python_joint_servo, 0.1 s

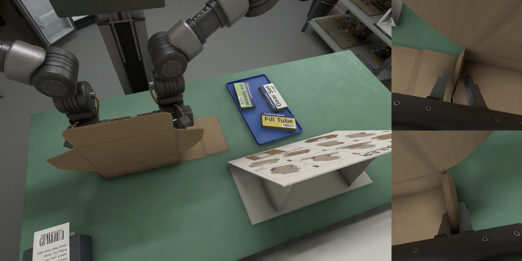R joints 97 12 -121 100 -60 -22 -3, 578 -113 28, 41 -1 -91, 0 -100 2, 9. L joints 97 13 -120 100 -58 -22 -6, 586 115 36, 42 -1 -91, -1 -100 1, 34. Torso joints 745. Base. Camera 872 77 629, -47 16 -87, 25 97 4
right.servo_j([1.688, 0.202, -2.103, 1.738, -1.042, -0.388, -0.061])
right.gripper.move(0.009)
left.servo_j([1.701, 0.231, -2.097, 1.742, -1.009, -0.388, -0.096])
left.gripper.move(0.034)
torso.move(0.745)
base.move(0.000, 0.000, 0.000)

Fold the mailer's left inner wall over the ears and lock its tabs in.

right.servo_j([1.683, 0.188, -2.113, 1.732, -1.051, -0.403, -0.054])
right.gripper.move(0.006)
left.servo_j([1.747, 0.232, -2.102, 1.779, -1.020, -0.361, -0.062])
torso.move(0.743)
